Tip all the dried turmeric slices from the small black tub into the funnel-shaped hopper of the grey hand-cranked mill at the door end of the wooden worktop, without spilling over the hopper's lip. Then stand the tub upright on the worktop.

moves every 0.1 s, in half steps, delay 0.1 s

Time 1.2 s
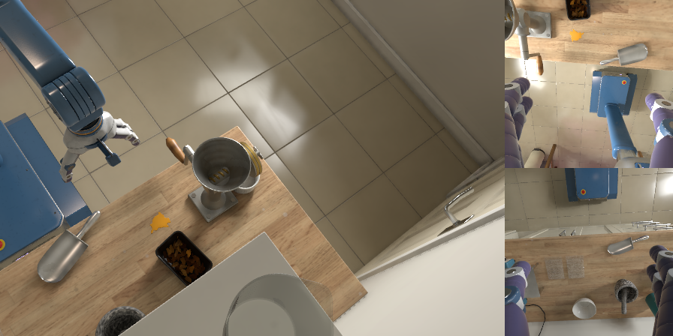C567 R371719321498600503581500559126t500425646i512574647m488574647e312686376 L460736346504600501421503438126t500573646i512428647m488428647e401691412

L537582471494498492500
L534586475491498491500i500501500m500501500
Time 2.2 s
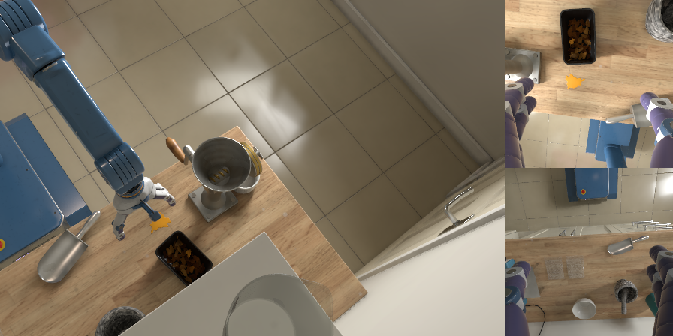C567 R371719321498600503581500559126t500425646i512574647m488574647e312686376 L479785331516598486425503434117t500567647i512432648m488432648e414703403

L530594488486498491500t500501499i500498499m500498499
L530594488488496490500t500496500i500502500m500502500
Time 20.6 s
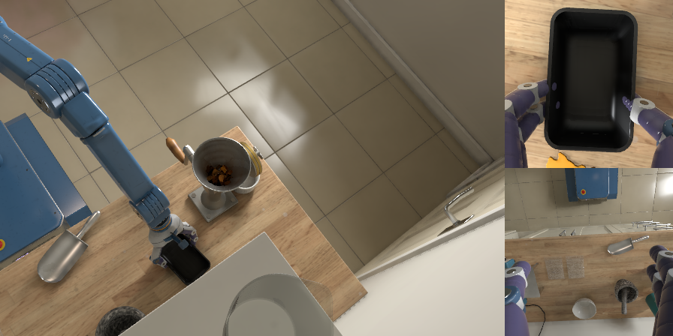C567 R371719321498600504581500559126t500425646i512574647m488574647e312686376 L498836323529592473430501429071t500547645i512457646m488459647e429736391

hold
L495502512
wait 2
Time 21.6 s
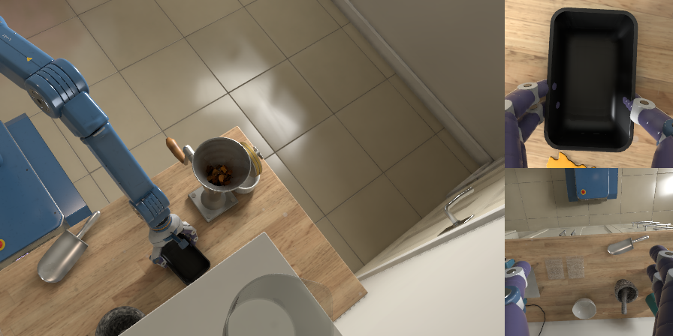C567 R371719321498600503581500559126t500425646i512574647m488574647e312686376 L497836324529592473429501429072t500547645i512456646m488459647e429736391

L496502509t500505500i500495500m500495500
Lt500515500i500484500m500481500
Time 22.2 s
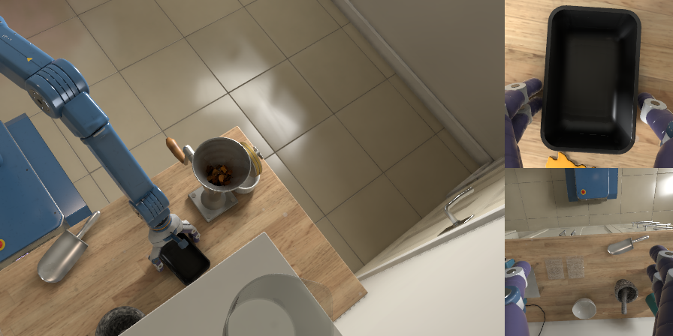C567 R371719321498600503581500559126t500425646i512574647m488574647e312686376 L497836324529592473429501429104t500562645i512441647m488441647e429736391

Lt500499500
hold
L496496509t500501500i500499500
L496486509
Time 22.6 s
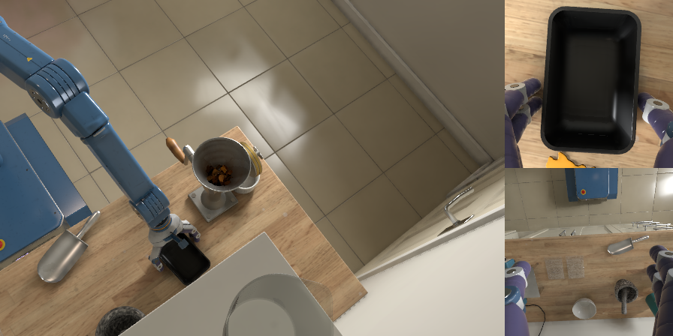C567 R371719321498600503581500559126t500425646i512574647m488574647e312686376 L497836324529592473429501429104t500561645i512440647m488440647e429736391

L496470509t500503500i500497500m500497500
L492454511
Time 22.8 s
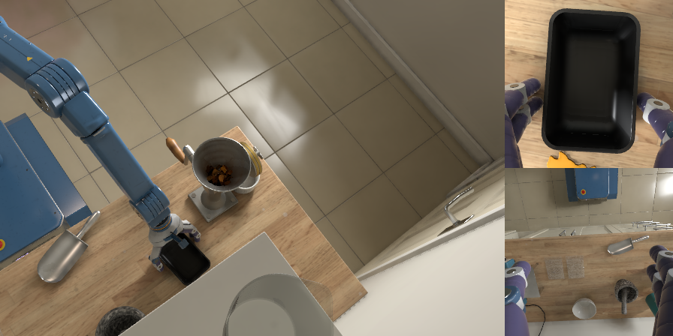C567 R371719321498600504581500559126t500425646i512574647m488574647e312686376 L498835324529592472429501429105t500561645i512440647m488440647e429736391

L487442514t500504500i500496500m500495500
L478434518
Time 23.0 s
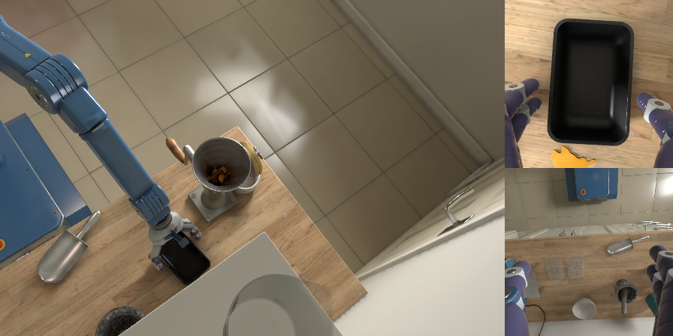C567 R371719321498600504581500559126t500425646i512574647m488574647e312686376 L497830324529591472429501429108t500563645i512438647m488438647e428732392

L471428522t500505500i500495500m500495500
L465424523i500496500
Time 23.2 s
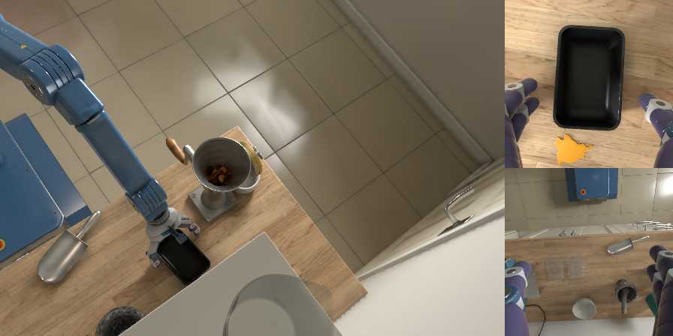C567 R371719321498600504581500559126t500425646i512574647m488574647e312686376 L495824325529592472429501429113t500566645i512436647m488435647e427726395

L461426525t500504500i500496500m500497500
L467440522
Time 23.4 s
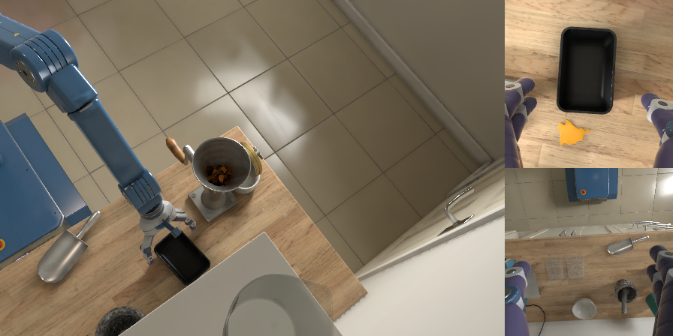C567 R371719321498600504581500559126t500425646i512574647m488574647e312686376 L492816327529592472429501429119t500569645i512432647m488432647e424718398

L475458518
L488478511
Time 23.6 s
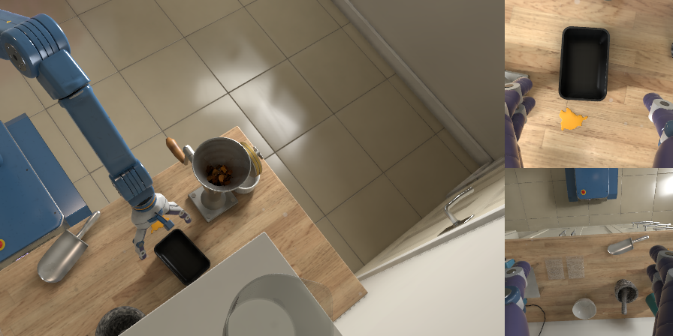C567 R371719321498600504581500559126t500425646i512574647m488574647e312686376 L488809328529591472429501429123t500571645i512430647m488431647e422712401

L498492508
hold
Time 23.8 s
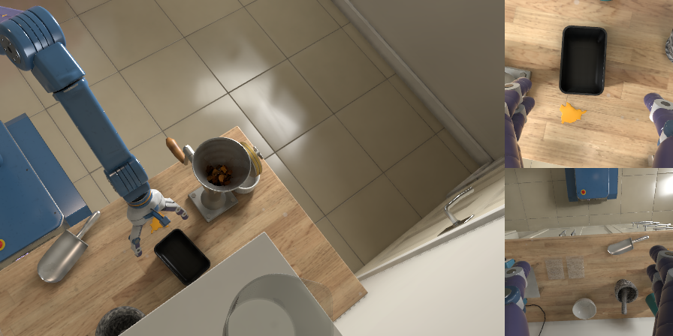C567 R371719321498600503581500559126t500425646i512574647m488574647e312686376 L486806329529592473429501429124t500571645i512430647m488430647e421710402

L498498505
hold
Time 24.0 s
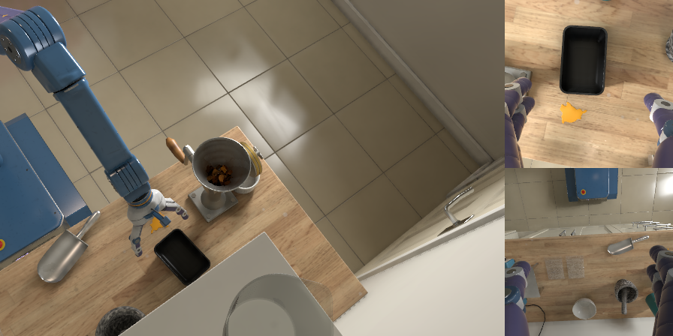C567 R371719321498600504581500559126t500425646i512574647m488574647e312686376 L487806329529592473429501429124t500571645i512430647m488430647e421710402

hold
L498496505
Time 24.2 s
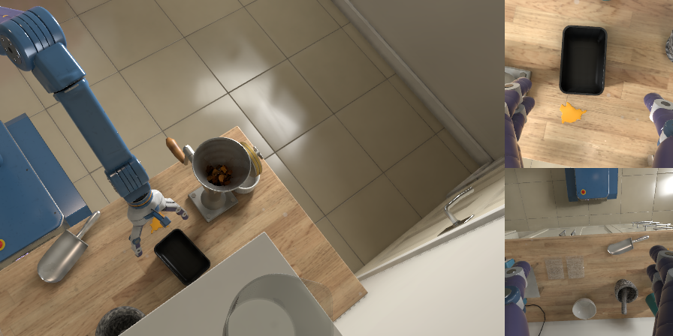C567 R371719321498600504581500559126t500425646i512574647m488574647e312686376 L487806329529592473429501429124t500571645i512430647m488430647e421710402

L498496505
hold
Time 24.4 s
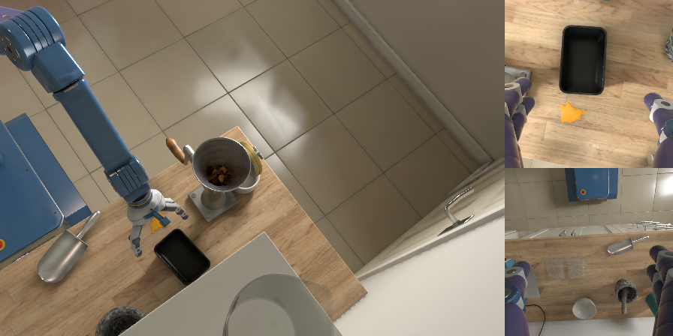C567 R371719321498600503581500559126t500425646i512574647m488574647e312686376 L487806329529592473429501429124t500571645i512430647m488430647e421710402

L499496507
hold
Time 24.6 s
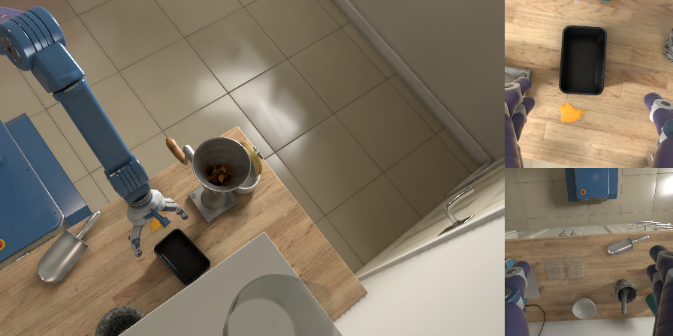C567 R371719321498600503581500559126t500425646i512574647m488574647e312686376 L487806329529592473429501429124t500571645i512430647m488430647e421710402

hold
hold
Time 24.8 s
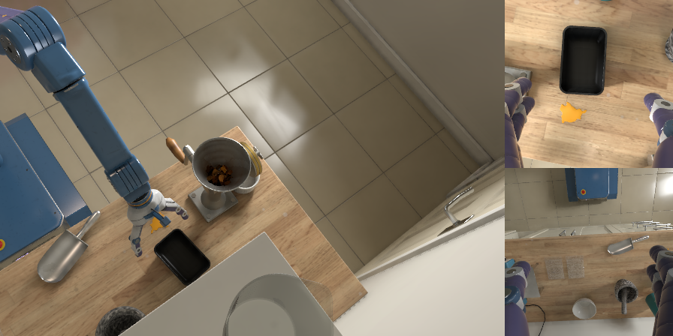C567 R371719321498600503581500559126t500425646i512574647m488574647e312686376 L487806329529592473429501429124t500571645i512430647m488430647e421710402

hold
hold
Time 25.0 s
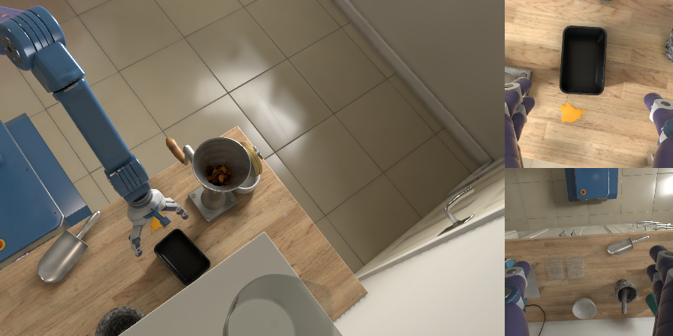C567 R371719321498600503581500559126t500425646i512574647m488574647e312686376 L487806329529592473429501429124t500571645i512430647m488430647e421710402

done
